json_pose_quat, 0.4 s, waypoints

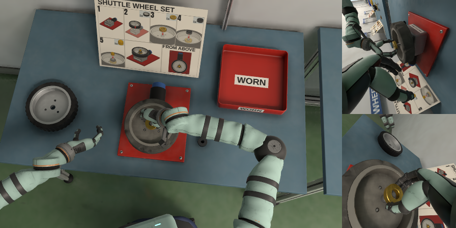R 519 -15 143, 1 1 -100, 64 77 1, 39, tips 13 13 105, 20 65 105, 5 65 105. L 492 201 184, 82 0 -57, 0 100 0, 52, tips 13 -7 105, 18 -71 105, 4 -72 105. Base. Camera 140 -60 1324, 32 -2 -95, -7 -100 0
{"right": {"position": [0.519, -0.015, 0.143], "rotation": [0.002, 0.340, 0.940, 0.005], "gripper": 0.039, "thumb": [0.013, 0.013, 0.105], "index": [0.020, 0.065, 0.105], "middle": [0.005, 0.065, 0.105]}, "left": {"position": [0.492, 0.201, 0.184], "rotation": [0.462, -0.001, 0.887, -0.002], "gripper": 0.052, "thumb": [0.013, -0.007, 0.105], "index": [0.018, -0.071, 0.105], "middle": [0.004, -0.072, 0.105]}, "base": [0.000, 0.000, 0.000]}

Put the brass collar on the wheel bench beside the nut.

{"right": {"position": [0.485, -0.064, 0.167], "rotation": [0.002, 0.341, 0.940, 0.005], "gripper": 0.024, "thumb": [0.014, 0.031, 0.101], "index": [0.019, 0.056, 0.104], "middle": [0.005, 0.057, 0.103]}, "left": {"position": [0.491, 0.201, 0.184]}}
